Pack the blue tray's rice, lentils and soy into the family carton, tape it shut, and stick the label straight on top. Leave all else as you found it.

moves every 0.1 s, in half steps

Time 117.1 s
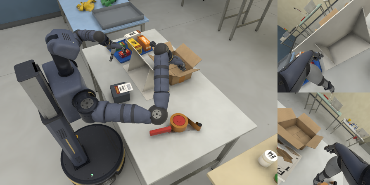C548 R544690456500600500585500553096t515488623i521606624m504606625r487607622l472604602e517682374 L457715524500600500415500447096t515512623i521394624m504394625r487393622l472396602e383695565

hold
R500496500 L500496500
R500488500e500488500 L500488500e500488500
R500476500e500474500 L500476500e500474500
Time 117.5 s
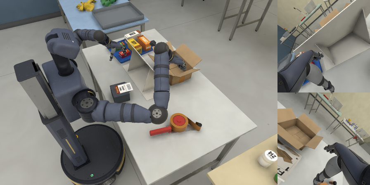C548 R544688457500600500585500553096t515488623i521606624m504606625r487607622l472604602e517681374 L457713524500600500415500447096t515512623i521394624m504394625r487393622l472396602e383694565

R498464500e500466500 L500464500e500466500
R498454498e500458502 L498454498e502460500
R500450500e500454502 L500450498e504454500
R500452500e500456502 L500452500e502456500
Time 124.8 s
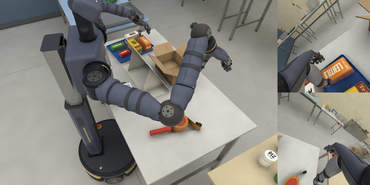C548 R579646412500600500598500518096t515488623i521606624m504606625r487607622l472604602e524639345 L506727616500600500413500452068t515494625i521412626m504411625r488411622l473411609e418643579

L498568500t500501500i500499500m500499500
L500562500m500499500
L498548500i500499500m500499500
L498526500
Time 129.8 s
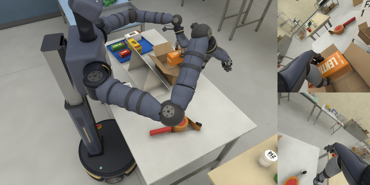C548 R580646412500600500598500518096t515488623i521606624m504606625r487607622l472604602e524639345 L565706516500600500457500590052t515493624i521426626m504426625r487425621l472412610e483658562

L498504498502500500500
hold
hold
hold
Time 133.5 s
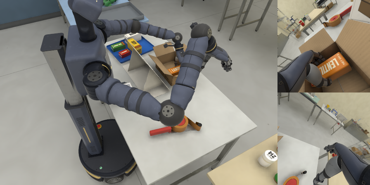C548 R579646412500600500598500518096t515488623i521606624m504606625r487607622l472604602e524639345 L567735514496600498458500591067t515493624i521414626m504409625r487414622l472408608e487672554

L496410504m500503501
L484404516500490500500m500504501e473452541
L463408535496474500500m500504500e443452561
L441422555494462500500e413460572
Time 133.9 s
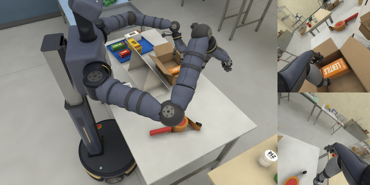C548 R580646412500600500598500518096t515488623i521606624m504606625r487607622l472604602e524639345 L562715520496600497446501584064t515493624i521414626m504414625r487414622l472411609e480662563

L427436570496454500500e393464570
L420450578498452500500e381462562
L416460580500454502500e377462551
L416470582500456502500e381464536
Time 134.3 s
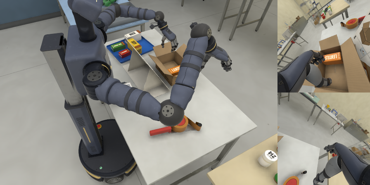C548 R579646412500600500598500518096t515488623i521606624m504606625r487607622l472604602e524639345 L544705537498600495420502560064t515493624i521414626m504414625r487414622l472411609e455654577

L416476584502456502500
L414480586504456502500
L414486586504458502500
L414492586504458502500
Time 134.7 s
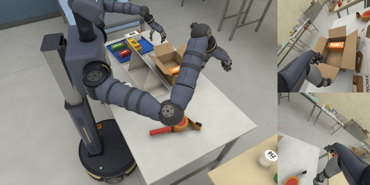C548 R579646412500600500598500518096t515488623i521606624m504606625r487607622l472604602e524639345 L525701556499600497405500531064t515493624i521414626m504414625r487414622l472411609e428647580

L416496586504458502500
L416502586504458500500
L416508588506458500500
L416512588506458502500e421476472
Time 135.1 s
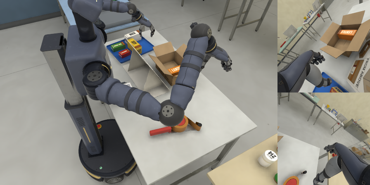C548 R579646412500600500598500518096t515488623i521606624m504606625r487607622l472604602e524639345 L506702575500600501400500498064t515493624i521414626m504414625r487414622l472411609e406639576

L418520588504456502500e427480469
L422528588502456500500e439482471
L424536588502454498500
L434544581500452498500
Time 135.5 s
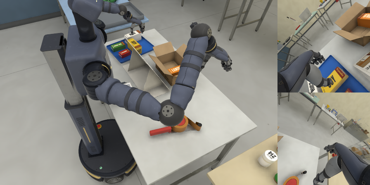C548 R579646412500600500598500518096t515488623i521606624m504606625r487607622l472604602e524639345 L489708595500600502407501464064t515493624i521414626m504414625r487414622l472411609e393635570

L445556569498456500500
L465558549498468500500
L484556522498484500500
L496540504
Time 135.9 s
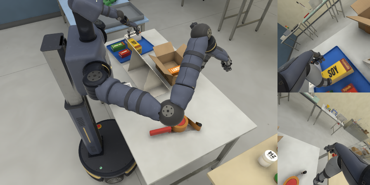C548 R579646412500600500598500518096t515488623i521606624m504606625r487607622l472604602e524639345 L483721603500600499416500446064t515493624i521414626m504414625r487414622l472411609e393635570

L500518500
hold
hold
hold
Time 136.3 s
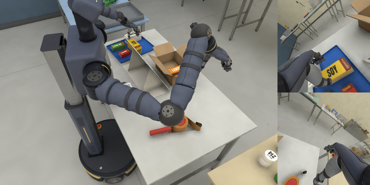C548 R579646412500600500598500518096t515488623i521606624m504606625r487607622l472604602e524639345 L483722603500600500416500446064t515493624i521414626m504414625r487414622l472411609e394636570

L500526498t500503500i500497500m500497500r500497500l500498499
L500554498500498500500
L502566500t500502500
L500568500l501501500
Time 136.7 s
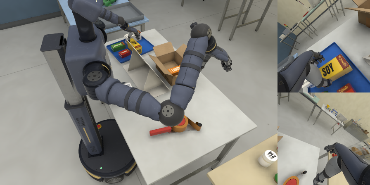C548 R579646412500600500598500518096t515488623i521606624m504606625r487607622l472604602e524639345 L483733603500600500416500446069t515495624i521411626m504411625r487411622l472410608e398638572

L500560498
L500548498l501501501
L500526500
hold
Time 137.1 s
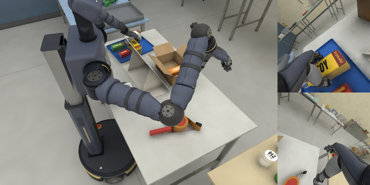C548 R579646412500600500598500518096t515488623i521606624m504606625r487607622l472604602e524639345 L483742603500600500416500446069t515495624i521411626m504411625r487411622l473411609e403642575

Ll499498500
hold
Lt500496500i500503500m500504500r500504500l500503500
L500500500t500495500m500505500r500505500l500504500
Lt500495500i500504500m500505500r500505500l500502500
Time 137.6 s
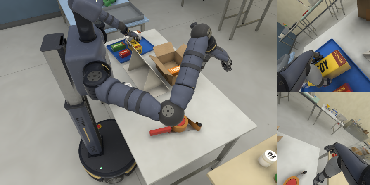C548 R579646412500600500598500518096t515488623i521606624m504606625r487607622l472604602e524639345 L483742603500600500416500446062t515491624i521414626m504415625r487415622l473416611e403642575

Lt500495500i500504500m500505500r500505500l499496499
Lt500496500i500504500m500505500r500505500l499493498
Lt500501500i500504500m500505500r500505500
Lt500501500i500505500m499500500r501500500
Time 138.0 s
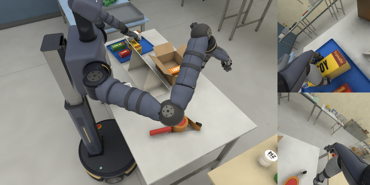C548 R579646412500600500598500518096t515488623i521606624m504606625r487607622l472604602e524639345 L483742603500600500416500446056t515490624i521419626m504419625r487420622l473411609e403642575

Lm500499500r500499500
Li500500499m500501500r500501500
Lt500486499i500506499m500505499l500499500
Lt501472495i499513498m500508498r500503500
Lt503463492i499519497m500511498r500505499l500501500
L500496500r500506499
L500474500t503464491i500521496m501513497e482494492
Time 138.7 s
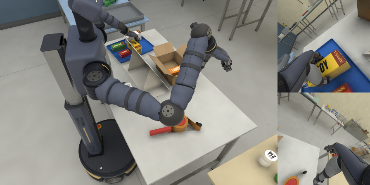C548 R579646412500600500598500518096t515488623i521606624m504606625r487607622l472604602e524639345 L483742603500600500416500446052t516487624i521420625m504420625r487420621l473412609e403642575

L500448500t502464491l500502500
L500420498
L502402494500504500500t500464490
L518396480502516500500e472474483
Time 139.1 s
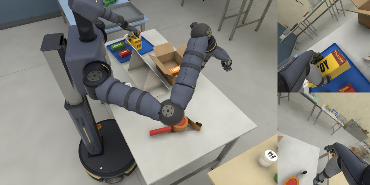C548 R579646412500600500598500518096t515488623i521606624m504606625r487607622l472604602e524639345 L483726602500600500416500446052t517487625i521420625m504420625r487421621l473414609e396637571

L535404463502528500500l500501500e480488488
L553416447500540500500e502492500
L563426435500548498500e514504508
L570438425502550496500
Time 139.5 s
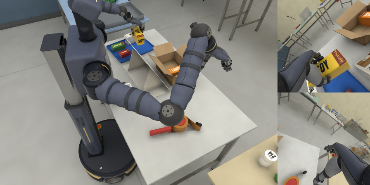C548 R579646412500600500598500518096t515488623i521606624m504606625r487607622l472604602e524639345 L493708592500600501404500472052t516487624i521420625m504420625r487421621l473415609e395635571

L576444420502552494500
L578452420502552496500t500464491l500501500
L580458420502552496500
L582466418500552494500
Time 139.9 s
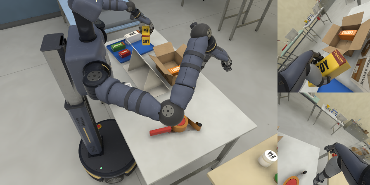C548 R579646412500600500598500518096t515488623i521606624m504606625r487607622l472604602e524639345 L511697574504600502401504512052t516487624i521420625m504420625r487421621l473416609e406640576

L582470418500550494500
L584476416502550494500
L586482416502552496500
L586490416502552498500
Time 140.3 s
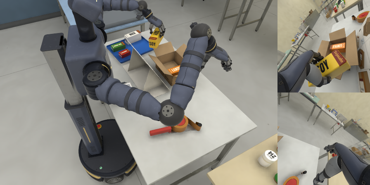C548 R579646412500600500598500518096t515488623i521606624m504606625r487607622l472604602e524639345 L529692556508600500413507549052t516487624i521420625m504420625r487421621l473416609e428646580

L586498418504552498500
L586510418504552500500e632520483
L584522420502552504500
L575534432502546508500
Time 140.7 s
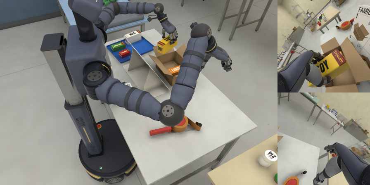C548 R579646412500600500598500518096t515488623i521606624m504606625r487607622l472604602e524639345 L549695538507600499439505579052t516487624i521420625m504420625r487421621l473416609e457651577

L559548449502538512500
L533550471502524508500
L512544488502510504500t499464491r501505500l500501500
L500524498
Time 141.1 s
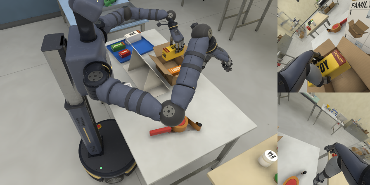C548 R580647412500600500598500518096t515488623i521606624m504606625r487607622l472604602e524639345 L557706531500600500456500590052t516487624i521420625m504420625r487421621l473416609e472657569

hold
hold
hold
L506520498500502502500
